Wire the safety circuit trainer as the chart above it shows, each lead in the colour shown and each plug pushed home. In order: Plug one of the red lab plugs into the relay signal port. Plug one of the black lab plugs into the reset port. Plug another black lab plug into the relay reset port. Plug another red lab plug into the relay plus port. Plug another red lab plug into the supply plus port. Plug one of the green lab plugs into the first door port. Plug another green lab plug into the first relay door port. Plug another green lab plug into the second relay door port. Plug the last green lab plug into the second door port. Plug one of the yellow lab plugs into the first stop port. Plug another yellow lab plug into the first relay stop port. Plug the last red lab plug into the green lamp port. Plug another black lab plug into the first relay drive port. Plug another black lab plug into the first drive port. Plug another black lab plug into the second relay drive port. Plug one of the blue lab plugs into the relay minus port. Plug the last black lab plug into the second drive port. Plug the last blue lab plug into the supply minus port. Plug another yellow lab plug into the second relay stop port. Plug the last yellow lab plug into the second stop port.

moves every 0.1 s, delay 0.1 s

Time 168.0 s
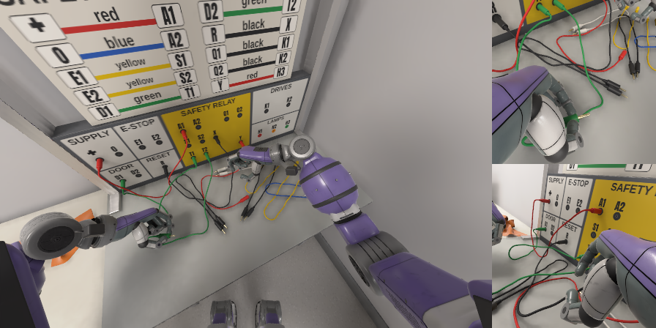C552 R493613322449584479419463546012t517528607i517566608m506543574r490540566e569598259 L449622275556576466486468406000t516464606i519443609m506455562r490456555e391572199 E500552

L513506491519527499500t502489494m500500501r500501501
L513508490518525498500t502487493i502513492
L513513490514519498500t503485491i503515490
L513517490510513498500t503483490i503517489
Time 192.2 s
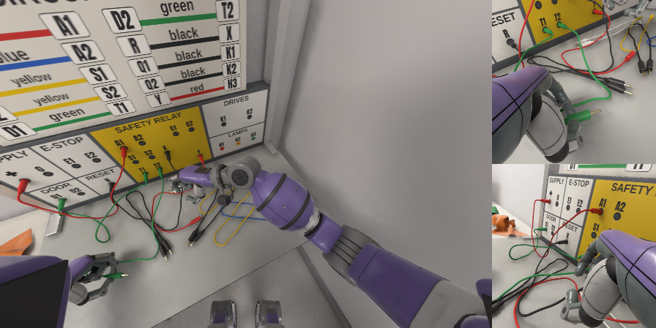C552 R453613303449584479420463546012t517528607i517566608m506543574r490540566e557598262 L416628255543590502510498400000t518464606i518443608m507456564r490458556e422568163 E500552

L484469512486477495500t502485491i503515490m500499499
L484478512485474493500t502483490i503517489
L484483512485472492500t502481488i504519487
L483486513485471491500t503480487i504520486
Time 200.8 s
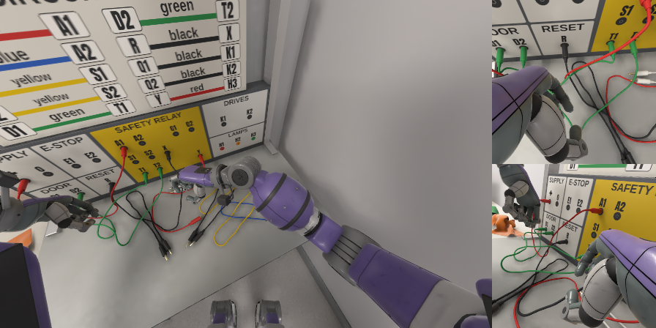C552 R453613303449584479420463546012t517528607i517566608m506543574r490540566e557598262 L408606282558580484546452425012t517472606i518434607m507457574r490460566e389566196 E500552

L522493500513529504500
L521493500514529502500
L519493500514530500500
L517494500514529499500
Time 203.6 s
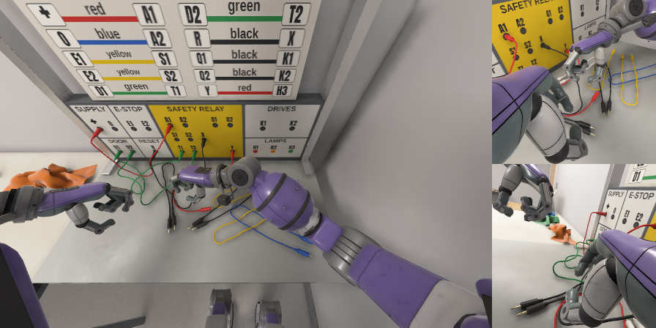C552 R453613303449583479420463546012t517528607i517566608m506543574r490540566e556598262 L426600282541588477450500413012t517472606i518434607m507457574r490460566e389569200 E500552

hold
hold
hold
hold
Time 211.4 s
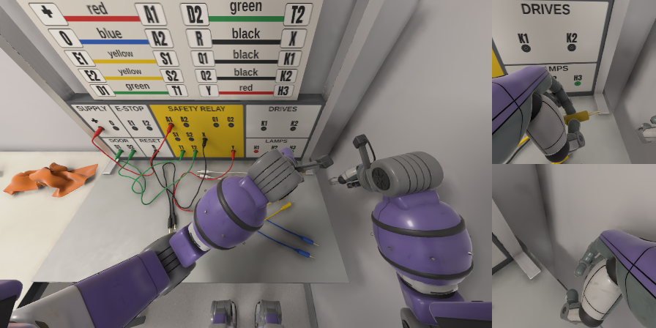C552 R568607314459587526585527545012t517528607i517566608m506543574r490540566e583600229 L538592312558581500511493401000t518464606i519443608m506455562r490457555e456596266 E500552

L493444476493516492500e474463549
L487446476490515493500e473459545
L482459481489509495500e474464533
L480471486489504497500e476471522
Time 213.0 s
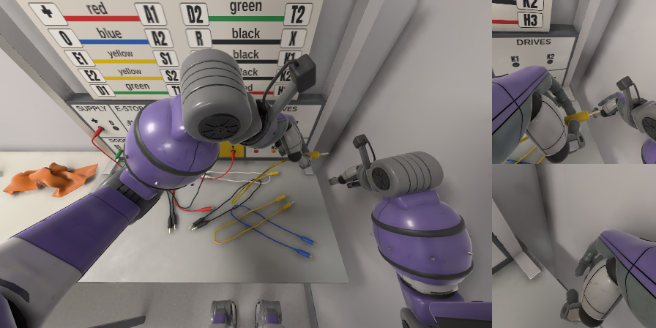C552 R568607314459587526585527545012t517528607i517566608m506543574r490540566e583600229 L531564298565571472486474404001t518465606i518443608m506455563r490457556e442577286 E500552

L486498498494497500500e484492503
L471498495487493501500e467483504
L457503495482487501500t502490495i502510495e455484497
L448509497479483502500t502488493i503511493e446487487
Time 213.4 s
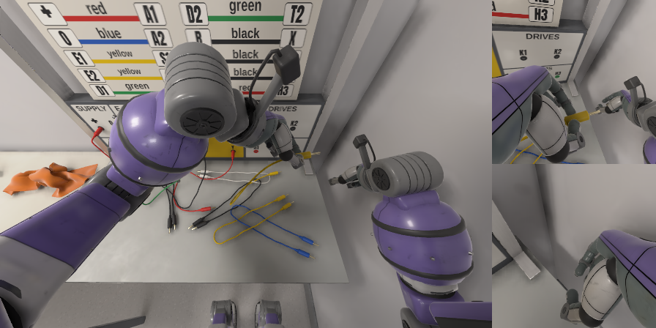C552 R568607314459587526585527545012t517528607i517566608m506543574r490540566e583600229 L523563296567567468493463407001t518465606i518443608m506455563r490457556e430572286 E500552

L444516498477482501500t502486492i503513492e445495476
L444520499478481500500t502484491i500515490
L442524500479481500500t503482488i499517488
L440524500480483499500t503481488i503518488
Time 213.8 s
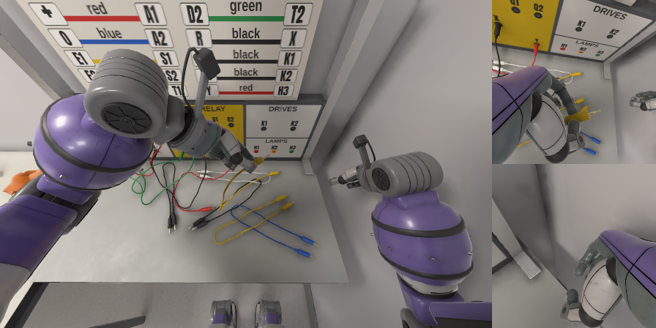C552 R568607314459587526585527545012t517528607i517566608m506543574r490540566e583600229 L499570296576557468517436426000t518464606i519443608m506455563r490457556e407572272 E500552

L437526498481485498500i504518488
L436525496483487497500t503483489i504516489
L433522494486491498500t503481488i504518488e459477436
L431519492488495499500e467471441
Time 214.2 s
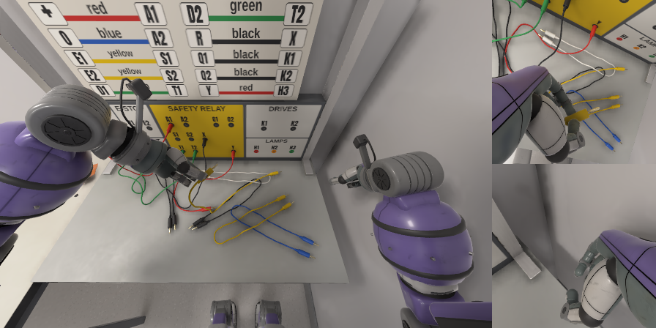C552 R568607314459587526585527545012t517528607i517566608m506543574r490540566e583600229 L476579295584547472528419448000t518464606i518443608m506455563r490457556e390569252 E500552

L435516489492499501500e474467450
L438513487495502503500e484478457
L439511485499503504500e497498462
L435511482501503506500e505511462
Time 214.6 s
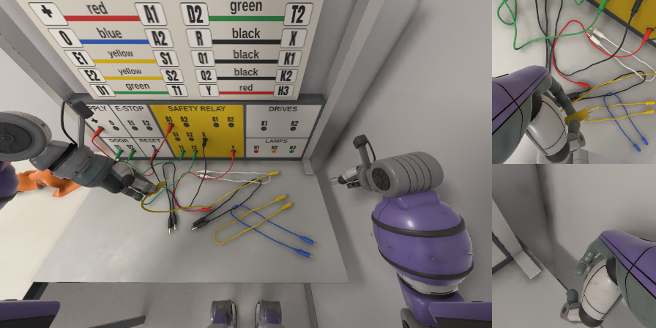C552 R568607314459587526585527545012t517528607i517566608m506543574r490540566e583600229 L444586290584544468530414459000t518464606i518443608m506455563r490457556e379558225 E500552

L435513480502501507500
L440513481504499508500
L449513484504498507500e506504470
L461511488503497506500e504499477
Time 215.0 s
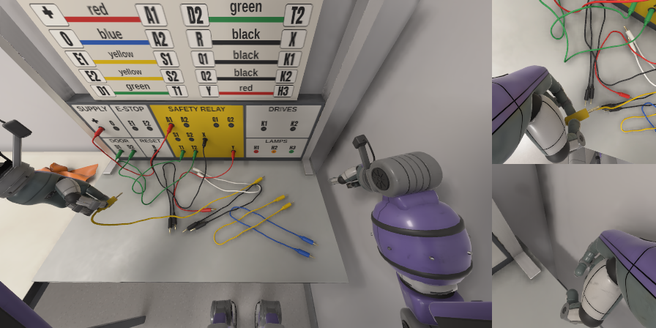C552 R568608314459587526585527545012t517528607i517566608m506543574r490540566e583601229 L420591283580552470536418456000t518464606i518443608m506455563r490457556e383564213 E500552

L476508492502497505500e504501486
L491503497
R500501500
Lt502486492i503514491
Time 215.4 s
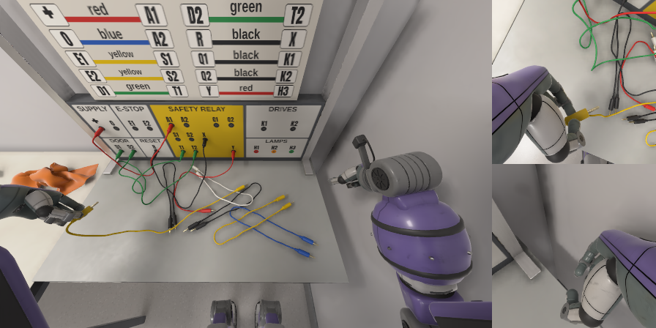C552 R568608314459587526585527545012t517528607i517566608m506543574r490540566e583601229 L409594280578557475543422454000t518464606i518443608m506455563r490457556e384564206 E500552

Lt501490495i502510494m500499499r500500499
Lt501492496i502508495
hold
Lm500500501r500500501
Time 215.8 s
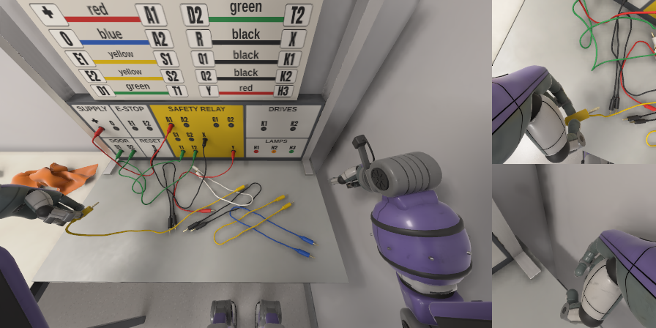C552 R568608314459587526585527545012t517528607i517566608m506543574r490540566e583601229 L409594280578557475543422454001t518464606i519443608m506454562r490457555e384564206 E500552

hold
hold
hold
hold
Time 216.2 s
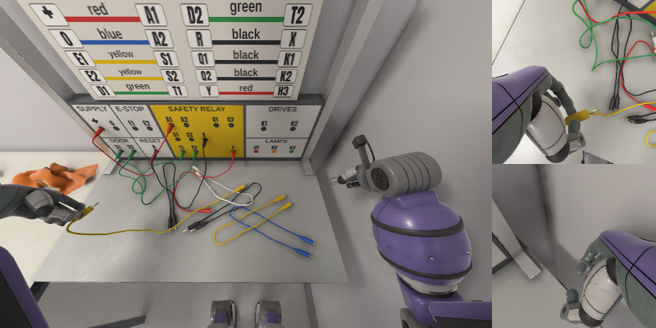C552 R568608314459587526585527545012t517528607i517566608m506543574r490540566e583601229 L409594280578557475543422454001t518464606i519443608m506454563r490457556e384564206 E500552

hold
hold
hold
hold
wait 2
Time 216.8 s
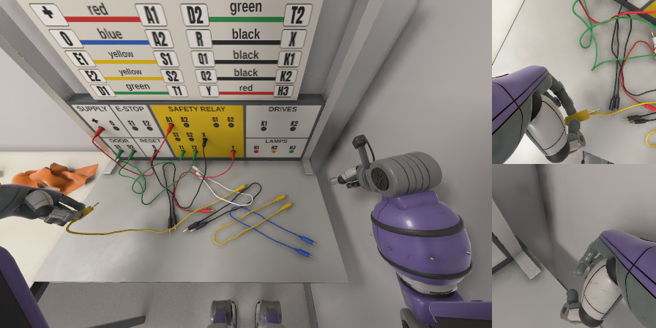C552 R568608314459587526585527545012t517528607i517566608m506543574r490540566e583601229 L409594280578557475543422454001t518464606i519443608m506454563r490457556e384564206 E500552

L502500500 B500502500
L504500500 B500504500
L505500500 B500506500
L508500500 B500508499
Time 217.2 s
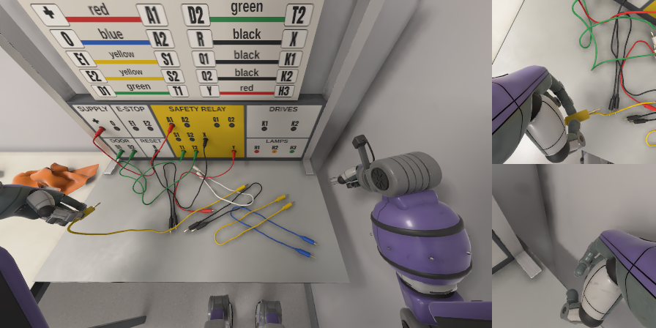C552 R568608314459587526585527545012t517528607i517566608m506543574r490540566e583601229 L410594280578558475543422454001t518464606i519443608m506454563r490457556e384564206 E500552

L510500500 B499510499
L512500500 B499512499
L513500500 B500514500
L514500500 B500515500
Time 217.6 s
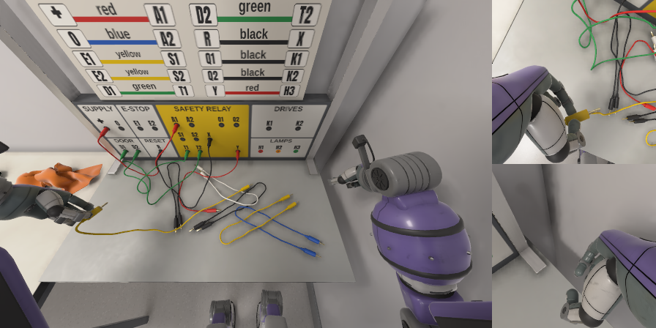C552 R568608314459587526585527545012t517528607i517566608m506543574r490540566e583601229 L416594280578558475543422454001t518464606i519443608m506454563r490457556e384564207 E500552

L514501501 B500516500
L515500500 B499516499
L515500500 B499515499
L514500500 B500514499
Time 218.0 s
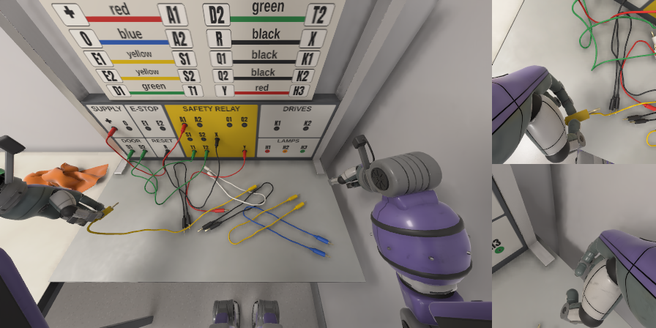C552 R568608314459587526585527545012t517528607i517566608m506543574r490540566e583601229 L422594280578558475543422454001t519464606i519443608m506454563r490457556e384564207 E500552

L513499500 B500513500
L511500501500500499500 B500511500
L510500500 B500509500
L507500499 B499507499
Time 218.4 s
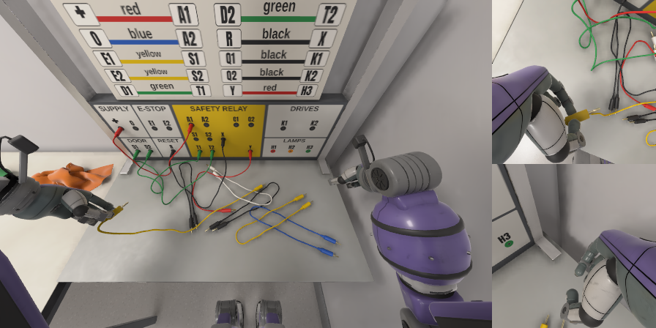C552 R568608314459587526585527545012t517528607i517566608m506543574r490540566e583601229 L427594280578557475542422454001t519464606i519443608m506454563r490457556e384565208 E500552

L505500500 B499505499
hold
hold
hold
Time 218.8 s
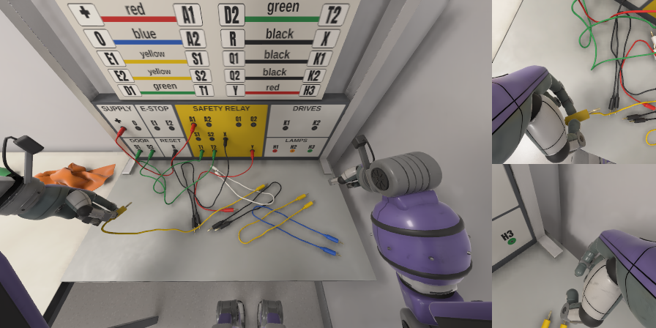C552 R568608314459587526585527545012t517528607i517566608m506543574r490540566e583601229 L428594280578557475542422454001t519464606i519443608m506454563r490457556e384565208 E500552

R493506502504495503500
R484513504509490506500
R474520506513485508500
R467523508514481509500
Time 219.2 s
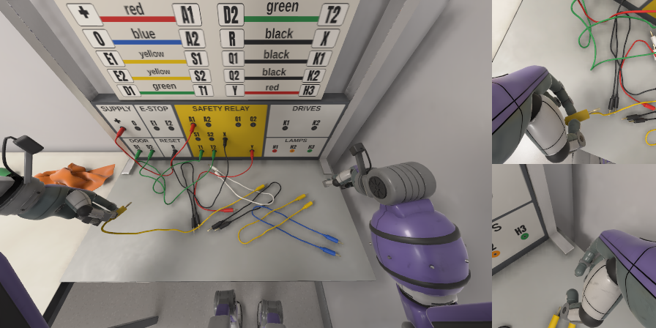C552 R562612316449581529576527559012t517528607i517566608m506543574r490540566e581602221 L428594280578557475542422454001t519464606i519443608m506454563r490457556e384565208 E500552

R459525507512477506500
R454523506509475501500
R450520504507474494500
R451515502505475488500
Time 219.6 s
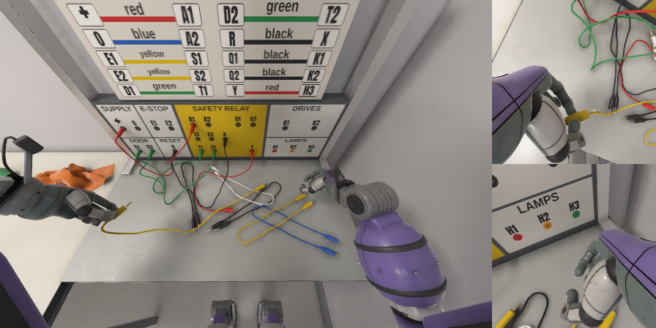C552 R545621318438576521553520582012t517528607i517566608m506543574r490540566e579602217 L428594280578557475543422454001t519464606i519443608m506454563r490457556e384565208 E500552

R451513500504476484500
R453512499505479482500
R459509499505483484500
R470506499504487488500 Lt502491495
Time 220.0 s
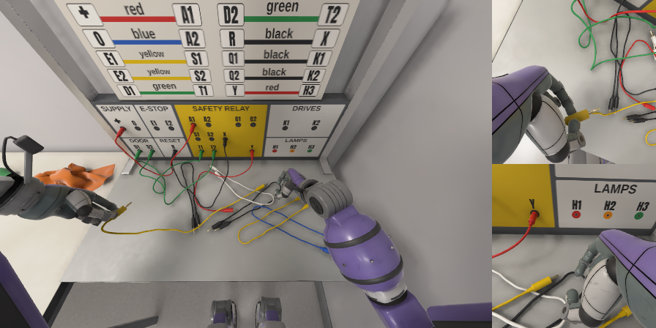C552 R523628318455589508524503597012t517528607i517566608m506543574r490540566e575604226 L428594280578557475543422454001t519464606i519443608m506454563r490457556e384565208 E500552

R483503499502493493500
hold
hold
R501500500500500500500
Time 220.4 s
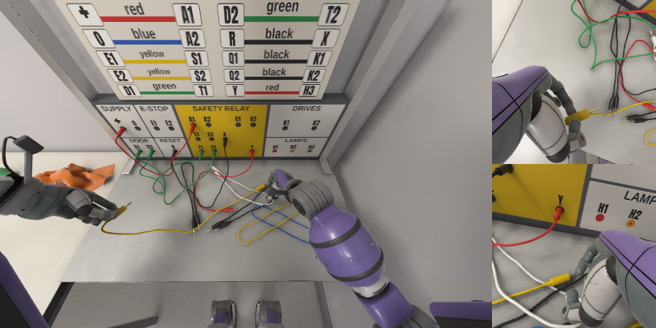C552 R519628317461592507518500598012t517528607i517566608m506543574r490540566e573604228 L428594280578557475543422454001t519464606i519443608m506454563r490457556e384565208 E500552

R501501500t500503500i500497500
R502507501500501500500t500502499i500498499
R503514501500502499500t501508497i502492497m500500498r500500498
R503517501500502499500t500502500i500499500m499500500r500500501
R503519500t501504498i501495498m500500499r500500499e502499496
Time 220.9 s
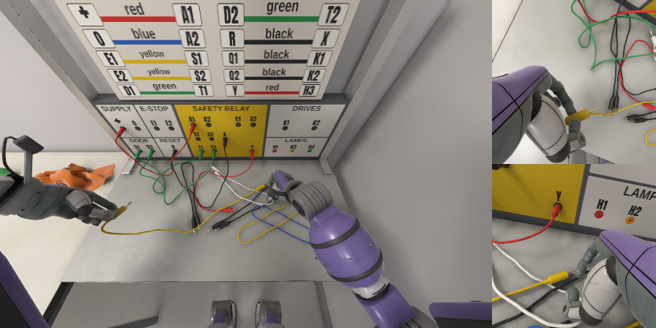C552 R520632318462592507519500598004t518533605i519561606m506543573r490540565e573605227 L428594280578557475542422454001t519464606i519443608m506454563r490457556e384565208 E500552

R502516500t499497501i499501501m500500501r500500501
R501512500t500500499i500498500
R500506500t499498502i499502502
R500502500t500499501
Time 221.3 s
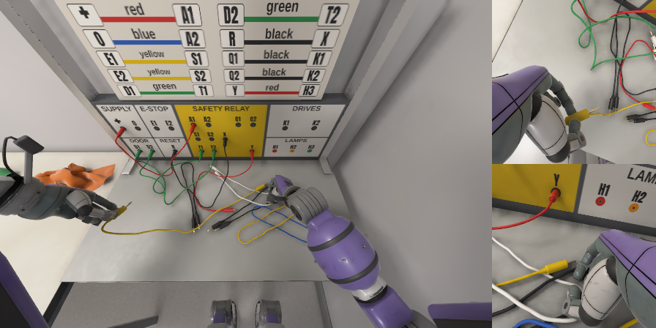C552 R521638318462592508520500598004t518533605i518560607m506543574r490540566e574604226 L428594280578557475542422454001t519464606i519443608m506454563r490457556e384565208 E500552

R500501500t500499501
Rt500499501
Rt500502501i500498501
Rt500504501i501496501
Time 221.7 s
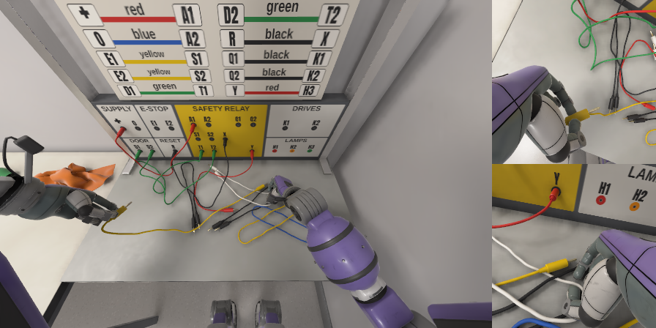C552 R521638318462592508520500598004t518533606i518561608m506543574r490540566e574604226 L428594280578557475542422454001t519464606i519443608m506454563r490457556e384565208 E500552

Rt500504500i501495500
Rt500503500i501495500
Ri500495500
Rt499502500i500495500
